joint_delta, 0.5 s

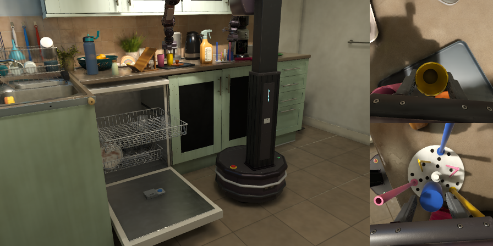R joints 87 26 -116 80 -54 8 61, 524 -98 1005, -1 18 -98, 100 -9 -2, 58. L joints 61 72 -92 84 -33 -3 83, 538 428 986, 43 -12 -89, -27 -96 0, 55. Torso joints 940. Base. Camera -1645 1081 1219, 89 -31 -33, -34 -94 -3

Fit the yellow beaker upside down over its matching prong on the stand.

R501501500499500501498500 L499499501501500498501496 B500500500
